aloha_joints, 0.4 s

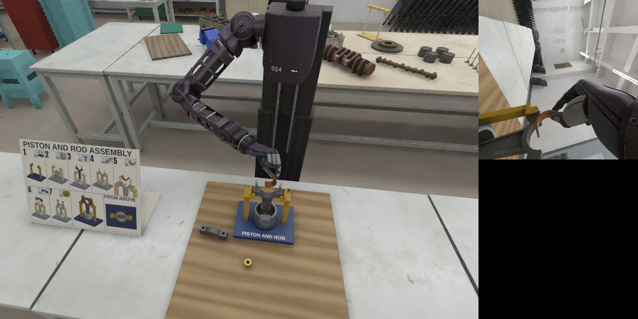R joints 36 41 -70 111 54 -7 -45, 446 46 219, 64 48 -60, -15 84 51, 0, tips 13 35 104, 14 46 104, 6 38 53, -9 35 47, -18 35 43. Torso joints 804. Base. Camera 998 110 789, -70 -23 -68, -30 95 0
[0.624, 0.720, -1.216, 1.944, 0.940, -0.113, -0.792, 0.00, 0.013, 0.035, 0.104, 0.014, 0.046, 0.104, 0.006, 0.038, 0.053, -0.009, 0.035, 0.047, -0.018, 0.035, 0.043, 0.804, 0.000, 0.000, 0.000]

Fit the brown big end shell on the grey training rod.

[0.486, 0.639, -1.057, 1.900, 0.832, -0.144, -0.791, 0.00, 0.014, 0.044, 0.100, 0.015, 0.037, 0.101, 0.006, 0.037, 0.053, -0.009, 0.035, 0.047, -0.018, 0.035, 0.043, 0.804, 0.000, 0.000, 0.000]
